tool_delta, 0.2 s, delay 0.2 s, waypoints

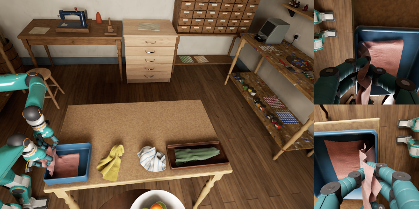R -492 882 463, 7 99 15, -99 8 -13, 0, tips 0 -7 147, 12 6 147, -12 4 147. L -503 883 554, 11 98 -14, 99 -9 14, 0, tips 0 5 143, 12 -6 145, -12 -6 145. Base. Camera 1000, 5 69 72, 100 -7 0

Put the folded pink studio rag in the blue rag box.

R502495510486500502500t500525486i500483491m500481490 L501504510514500498501t500485492i500513494m500513494 B500500500
